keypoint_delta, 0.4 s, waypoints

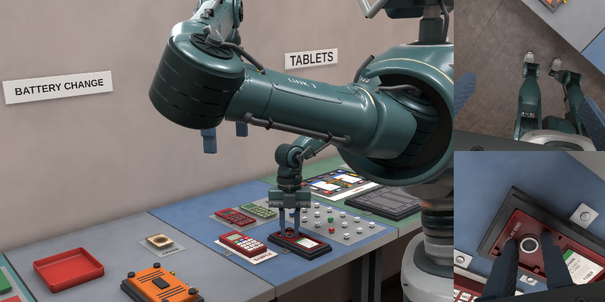R 146 553 1206, -2 99 -10, 99 1 -14, 25. L -8 190 809, 1 100 0, 45 0 89, 110. Base. Camera 1401, -1 26 97, 100 4 0

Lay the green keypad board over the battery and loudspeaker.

R498481504 L501500500498501500498499500 B500500500
